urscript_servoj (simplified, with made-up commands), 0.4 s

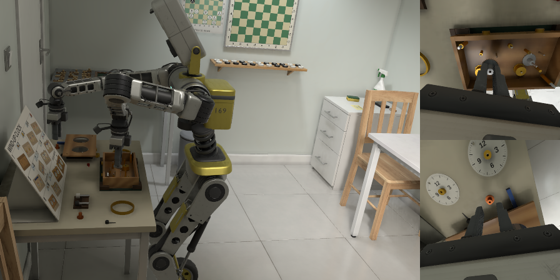R joints 72 33 -77 58 -104 85 -142, 568 -275 61, 0 0 -100, -26 -97 0, 26. L joints 107 15 -125 120 -90 56 -95, 312 45 85, 1 0 -100, -26 -97 0, 12. Torso joints 404. Base. Camera 385 1680 854, -24 -90 -37, -97 21 11
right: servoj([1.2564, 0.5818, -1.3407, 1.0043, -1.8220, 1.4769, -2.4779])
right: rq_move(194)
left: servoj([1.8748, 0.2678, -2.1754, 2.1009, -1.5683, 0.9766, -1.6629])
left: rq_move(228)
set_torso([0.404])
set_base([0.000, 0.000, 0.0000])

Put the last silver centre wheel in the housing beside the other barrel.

right: servoj([1.2563, 0.5821, -1.3409, 1.0053, -1.8224, 1.4766, -2.4772])
left: servoj([1.8688, 0.2725, -2.1899, 2.1354, -1.6000, 0.9690, -1.6243])
left: rq_move(255)
set_base([0.000, 0.000, -0.0001])
